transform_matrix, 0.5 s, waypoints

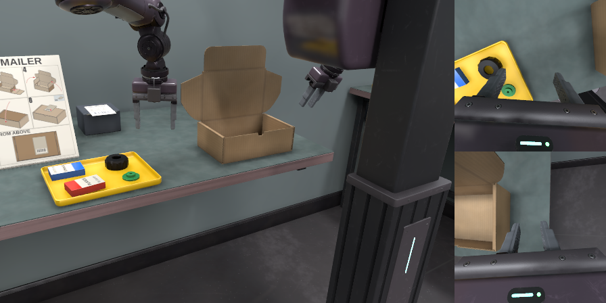R 414 -233 133, 41 21 -89, 11 -98 -18, 34. L 438 281 117, 8 -2 -100, -41 -91 -2, 81. Base. Camera -514 631 447, 79 -48 -37, -50 -86 4
right matrix: 0.906 0.107 0.410 0.414 0.021 -0.977 0.210 -0.233 0.423 -0.182 -0.888 0.133; gripper: 0.034
left matrix: 0.910 -0.406 0.081 0.438 -0.406 -0.914 -0.019 0.281 0.082 -0.016 -0.997 0.117; gripper: 0.081
base: 0.000 0.000 0.000

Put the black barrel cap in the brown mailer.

right matrix: 0.906 0.106 0.411 0.413 0.019 -0.978 0.209 -0.233 0.424 -0.181 -0.887 0.132
left matrix: 0.877 -0.481 -0.003 0.456 -0.481 -0.877 -0.003 0.381 -0.001 0.004 -1.000 0.082
